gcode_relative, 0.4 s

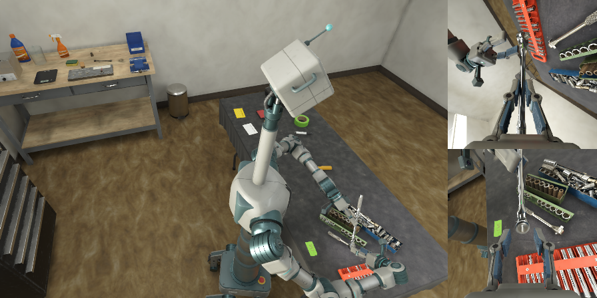R 518 -49 150, -32 71 -63, 94 16 -29, 44. L 506 70 208, 62 -65 -45, 23 69 -68, 11. Base. Camera -98 -693 1427, -5 71 -71, 100 8 1

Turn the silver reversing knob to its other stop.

T1 G91 G1 X-4.8 Y12.8 Z-10.9 A-2.8 B-0.6 C0.6 S13.2
T2 G91 G1 X0.0 Y0.0 Z0.0 A0.0 B0.0 C0.0 S0.0
